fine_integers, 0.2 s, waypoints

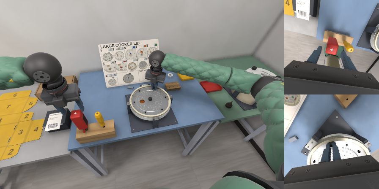R 702 -188 105, 0 0 -100, -52 -86 0, 8. L 493 215 251, 0 0 -100, 6 -100 0, 62. Base. Head -10 48. Camera 141 -12 688, 66 -11 -74, -17 -99 0
70154,-18774,10464,30257,-8436,-14,785,49256,21456,25059,31371,878,39,6219,0,0,0,-1693,8311

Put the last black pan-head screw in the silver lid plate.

70161,-18706,10432,30256,-8433,-16,2285,49264,21446,25061,31379,878,49,6219,-3,-3,-1,-1701,8303
